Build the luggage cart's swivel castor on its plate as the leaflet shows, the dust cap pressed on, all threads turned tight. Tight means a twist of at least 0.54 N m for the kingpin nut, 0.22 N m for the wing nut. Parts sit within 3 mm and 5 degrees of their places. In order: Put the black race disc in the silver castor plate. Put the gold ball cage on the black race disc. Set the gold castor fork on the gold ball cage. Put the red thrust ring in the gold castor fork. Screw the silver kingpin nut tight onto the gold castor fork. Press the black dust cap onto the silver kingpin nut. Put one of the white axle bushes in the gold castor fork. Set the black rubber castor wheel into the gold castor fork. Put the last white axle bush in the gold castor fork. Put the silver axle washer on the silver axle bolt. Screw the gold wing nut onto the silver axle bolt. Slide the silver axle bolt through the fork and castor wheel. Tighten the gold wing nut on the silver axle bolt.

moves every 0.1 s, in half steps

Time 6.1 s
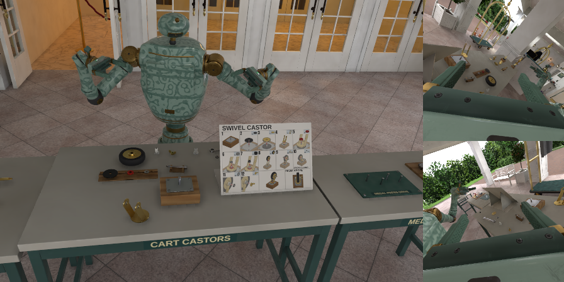C530 R394626625591506459458517411110e342687681 L537631615424508435439457566110e575679700

hold
R500494503e490490510 L500494503
R500482503e471468525 L500480503e502482503
R500466503e462444537 L501464504e503466505
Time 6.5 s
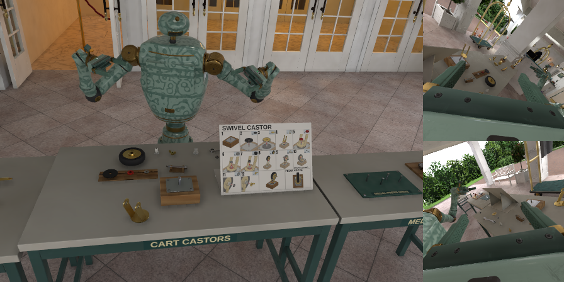C530 R394623625591506459458517411110e339684683 L537628615424507435439457567110e575678700

R500454503e462430537 L501454504e503454505
R500446503e466424531 L500446503e507446503
R498450501e474430526 L500450500e507448503
R497456500e482438523 L502456499e503452505
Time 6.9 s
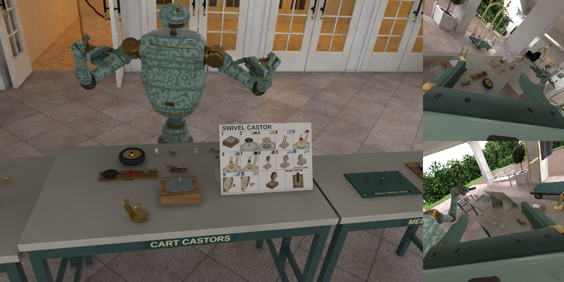C530 R394612626591506459459517410110e331668690 L537617616424508435439457567110e576666701

R499456498e483438522 L500456500e503454505
R500456500e483438522 L500456500e503452505
R500458500500502500500e485440523 L500458500e503454505
R499464498e485442523 L499464498e502458506
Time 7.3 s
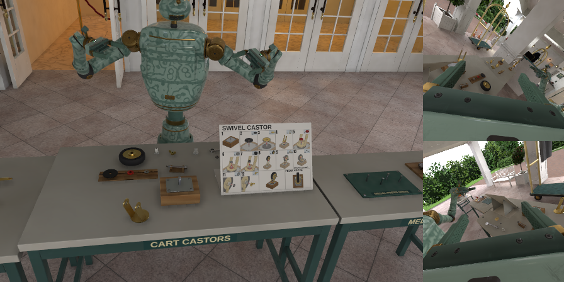C530 R394603626591506459458517411110e328654694 L537608615424508435439457567110e577656702

R499476498e487448526 L499476498e499466508
Re488466521 Le497482507
hold
R499500498
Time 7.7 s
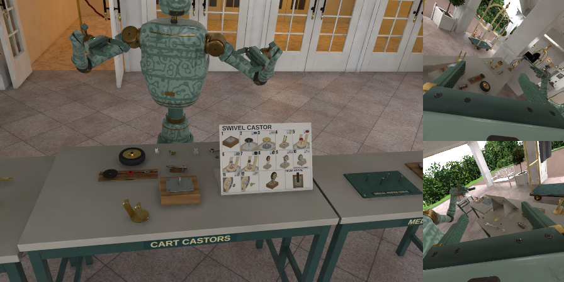C530 R394601625591506459458517411110e325646698 L537606615424508435439457566110e577652703

R499498498
L500498500
R503498500498500497500 L500494500497500502500
R512496496487502482500 L500472493481500508500
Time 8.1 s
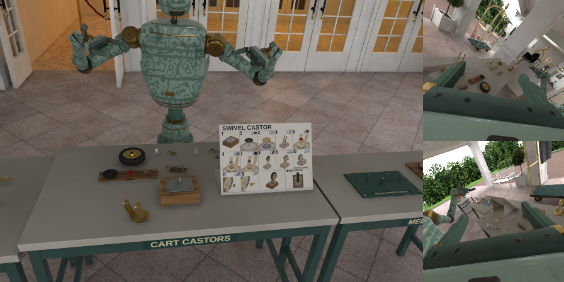C530 R394601625591503458459516410110e326647698 L537605615424505435440458568110e577652703

R517494490475504464500 L500448483465500517500
R505488487467514453500 L504426478454498525500
R485484486465524444500 L510414476447494533500
R459482490470534440500 L517406478443490538500
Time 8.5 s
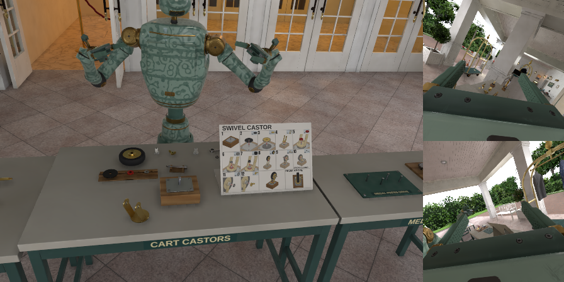C530 R393598622578460452452512413110e342668700 L539588610429467438444473579110e570659693

R433486491478542442476 L525404480446488541500
R408492494484546443500 L533402481449484546500
R391500498488550445500 L541402481450482550500
R376510509493554449500 L547402479453480555500
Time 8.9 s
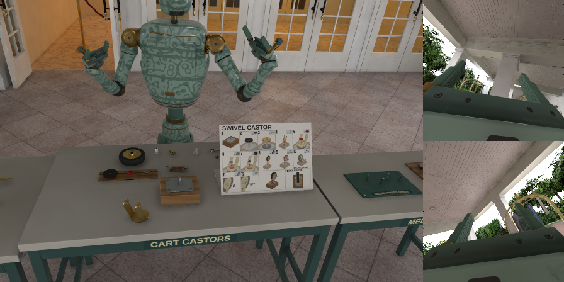C530 R372597621533430437432528433086e367683707 L546567605454425453442485580110e554666673

R366518519496554449500e602528516 L553404477459478560500
R363526528497552451500e592518509 L553408475466480566500
R366530539499552454500e570510509 L553410467472482568500
R368534549502550457500e545504512 L545410456485486572500
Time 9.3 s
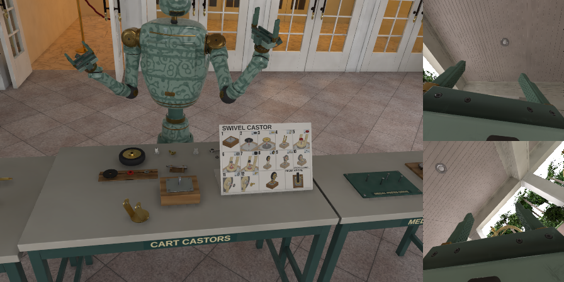C530 R342604628480427434425554462086e385688711 L558547598503405470440474576110e529659648

R374536554503546459500 L536414450495490572500
R392538552503540463500 L517430448504496558500
R412542542507534468500 L500450448514500544500
R428556526518528470500 L491478438526502533500
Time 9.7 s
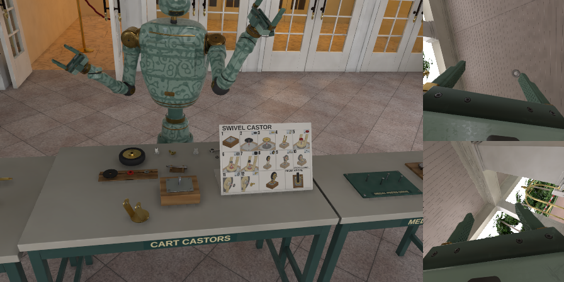C530 R321612637448438441433572483086e379688722 L560533589537413468452452573110e518643636

R436576511531522468500 L483504421536504523500
R447600498546518465500 L465524402550508511500
R457618491559514466500 L447536393558510503500
R475626493567506470500 L435552394566512493500
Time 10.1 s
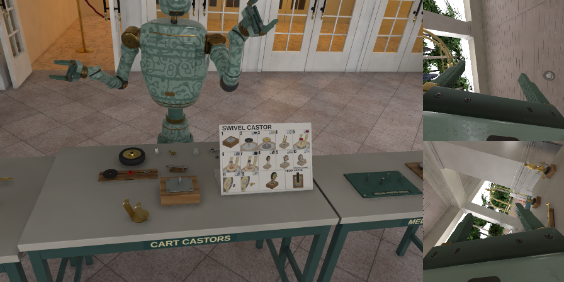C530 R309636638427479435455586523086e364683735 L551538566543437435461423550110e528638635

R492626499571500472500 L428566399570516485500
R507622507573494478500 L424576409570518475500
R518618515572490481500 L420582424569520469500
R525612524572484484500 L420588439565522464500
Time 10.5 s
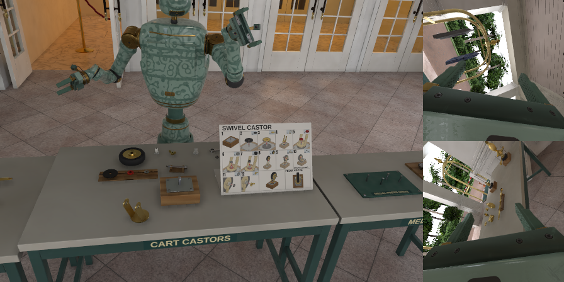C530 R311663639431527433464568564086e353676743 L535555547524471407449415513110e534632635

R530604532571480486500 L422590452561524462500
R536596541571476489500 L425594467559528458500
R540586546571472489500 L429594479555530456500
R540576553569468490500 L434594493551534454500
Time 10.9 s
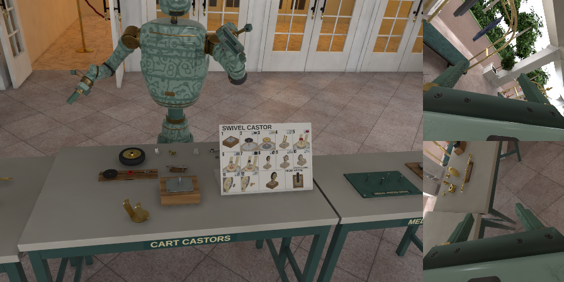C530 R319684648446565446452530583086e343668747 L519575541501508400425435494110e537628635

R539568558565466491500 L438594502548536454500e507488500
R536552555556468492500e466466504 L443590513545538453500e503488498
R531536547545472495500e473472500 L449588521543542453500e504488499
R517520527527484496500 L459584532539546455500e507488500
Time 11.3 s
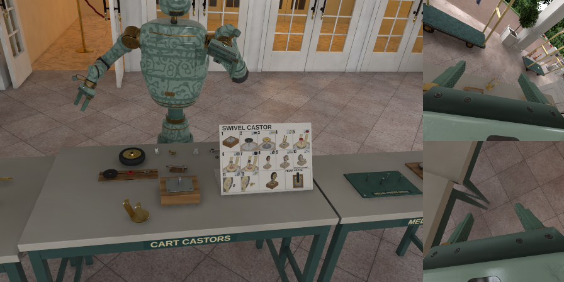C530 R326694658459584464434500575086e336660749 L507595544482543411406467503110e539626635

R506506508 L464578540538548456500
L471574545536550457500
L477570551533552460500
L486564556531556461500
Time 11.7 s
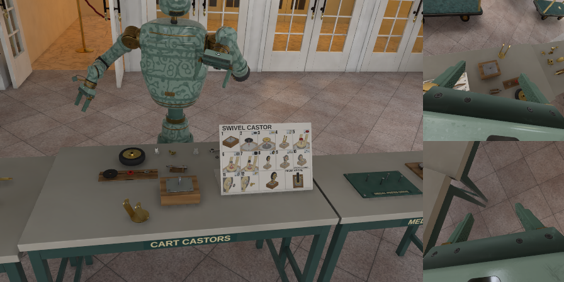C530 R326695659460585465434500575086e335659748 L501610552472567432405491530110e541623635

L495562562531558464500
L506558567531558468500
L518554571532556475500
L528546564530544484500
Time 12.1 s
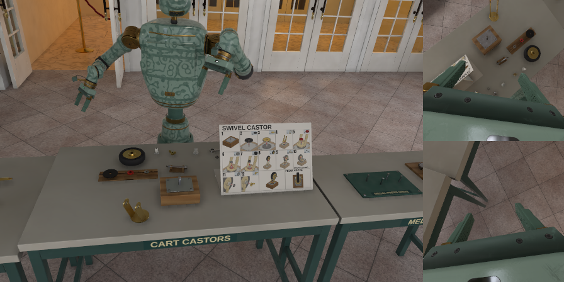C530 R326695659460585465434500575086e335659748 L503624569468589467429500570110e545621637

L533538553526530492500
L522522531518514497500
hold
hold
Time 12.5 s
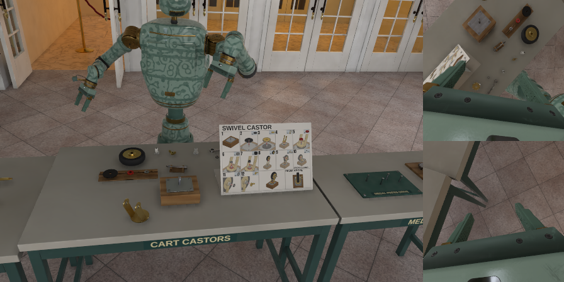C530 R326695659460585465434500575086e335659748 L506628574467592479436495577110e549620639

hold
L501500502500500500500
B502501502
B505502505
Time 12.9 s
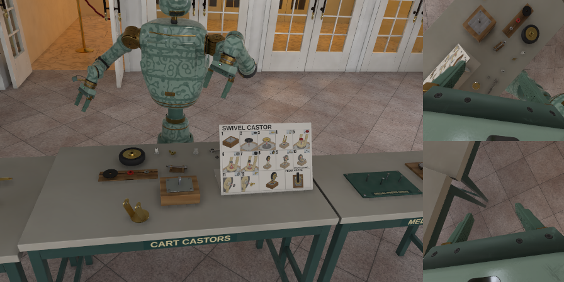C530 R326695658460585465434500575086e335659748 L507628574467592479436495576110e549620639

B508503508
B511505511
B514507514
B517508517
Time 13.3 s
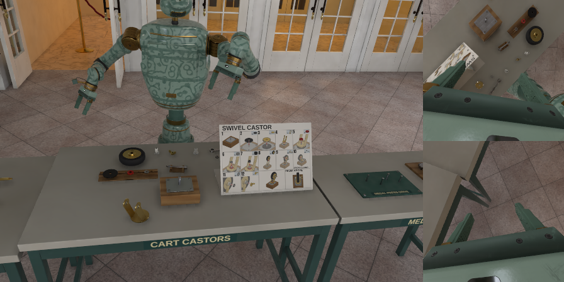C530 R330695649461585463432500573086e336659739 L513628571468592478433495574110e553620637

B520509520
B523510522
B525512524
B526513526
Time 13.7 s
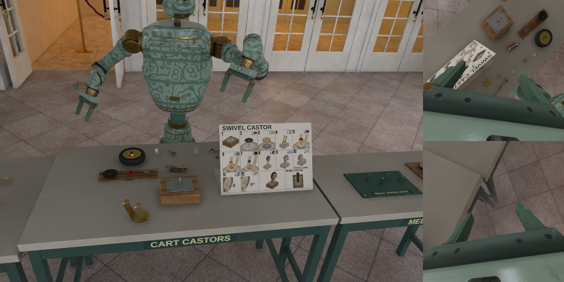C530 R340695628464585461426500567086e339659721 L529628564470592475428495569110e562620634

B528513528
R501498502 B529513530
B530514530
B530515530
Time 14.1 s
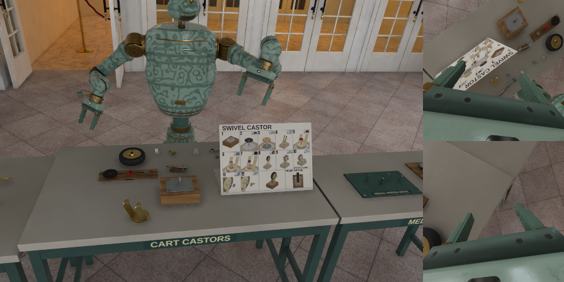C530 R354695605468585458420500561086e344659698 L547628558472592473422495562110e574620631

B531515531
B531514531
B530514530
B529514529
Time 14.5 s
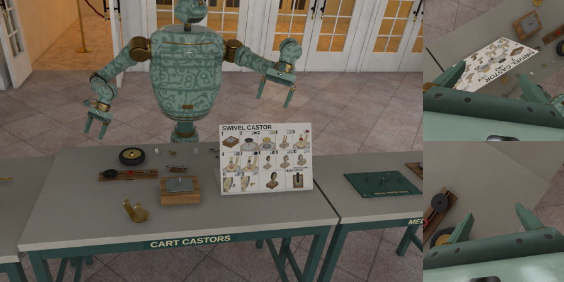C530 R370695582472585455415500553086e352659674 L568628554475592470416495554110e588620629

B527513528
B526512526
B524511524
B522510522
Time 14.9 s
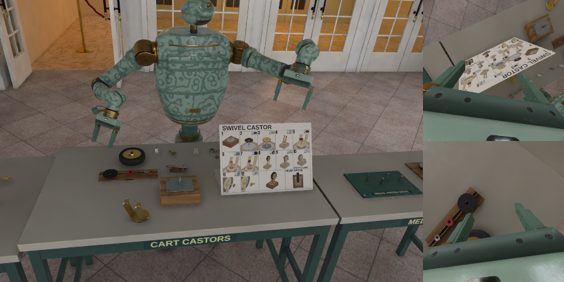C530 R386695565476585453411500546086e360659654 L585628552477592468412495548110e599620628

B520509519
B517508517
B514507514
B511505511
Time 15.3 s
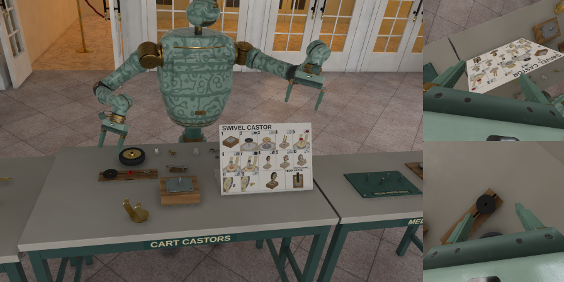C530 R395695555478585452409500542086e367659641 L595628551479592467410495544110e607620628

B508503507
B504502504
hold
hold
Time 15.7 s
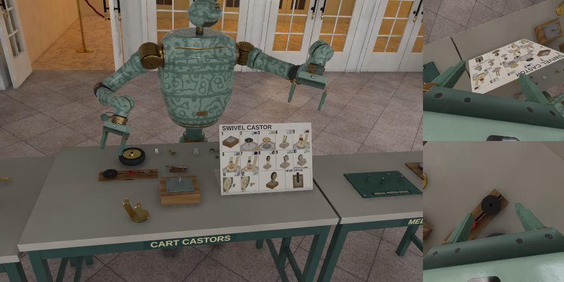C530 R399695552478585451409500541086e369659637 L598628551479592467410495542110e609620628

hold
hold
hold
hold
hold
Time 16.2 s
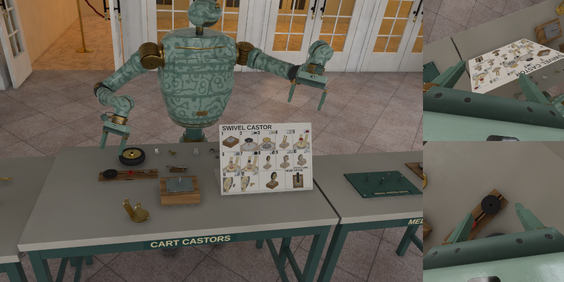C530 R398695552479585451409500541086e369659638 L598628551479592467410495542110e609620628

R507528500504500499500 L490522497496484498500
R512558496508502497500 L481550491495466496460
R506564491506502498500 L472576488489450495460
R498554487503500498500 L466590487485440496460
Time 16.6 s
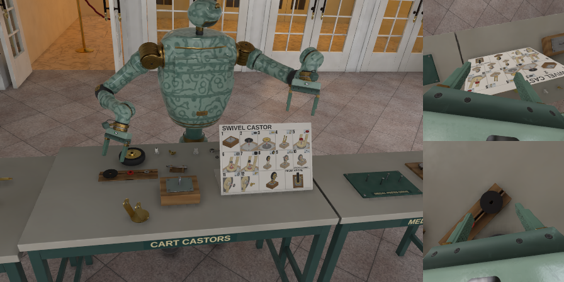C530 R400705551479587455409500541086e371661636 L594638549490591459402498521074e609629631

R497530492 L469580490483446497486
L475556493487460499500
L488530496493478500500
hold
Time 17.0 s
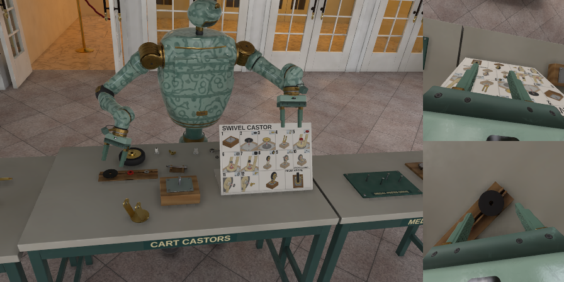C530 R400708550480587455409500541086e371662635 L589651548505587450401500490060e607639634

hold
R498500501
Re505506504
hold
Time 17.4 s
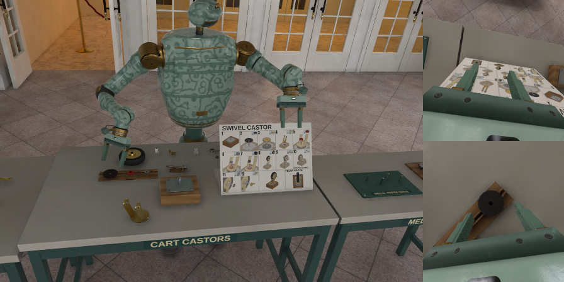C530 R400709550480587455409500541086e372662636 L589651548505587450401500490060e607639634

hold
R499508488500500500496
R497518478
R494526475
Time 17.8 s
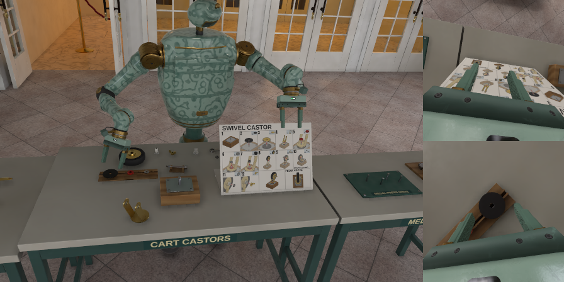C530 R399710547480587455409500541082e373663634 L589651548505587450401500490060e607639634

R495528476
R493526480
R494524487
R495516493
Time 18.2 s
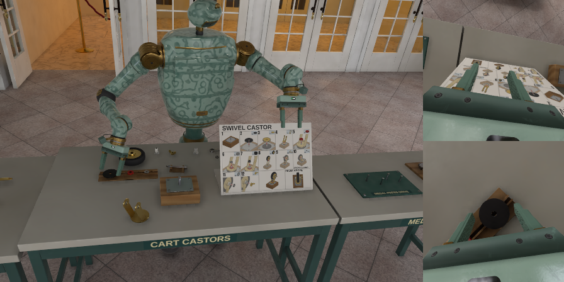C530 R398717543480587456409500541082e374665631 L589651548505587450401500490060e607639634

R498508497500502500460
R500502500500502500460
R500498500500500500460
R500498500500500500490
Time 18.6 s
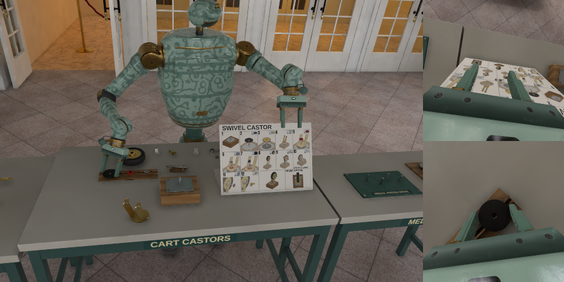C530 R398718542480587456409500542064e375665630 L589651548505587450401500490060e607639634

R500498500500500500490
R500498500500500500490
R500498500
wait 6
R500498503
hold
hold
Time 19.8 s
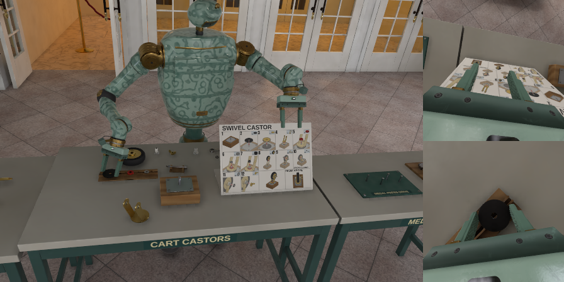C530 R398718542480587456409500542064e375665630 L589651548505587450401500490060e607639634

hold
R502470499
R506442498500498500500
R523440494500492500500e496494483
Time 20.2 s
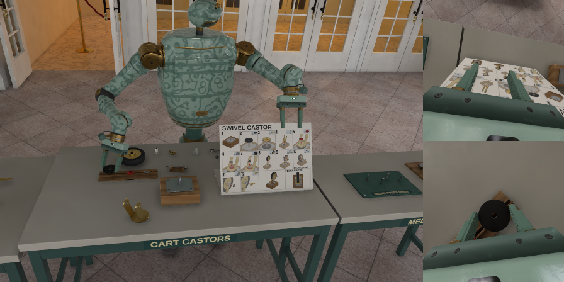C530 R399710542480587456409500540064e373663629 L589651548505587450401500490060e607639634

R548452485502486499500e510504469
R585462474503478500500e525514445
R611468466503470500500e542522428 L500500500
R624474461504466499500e555528425
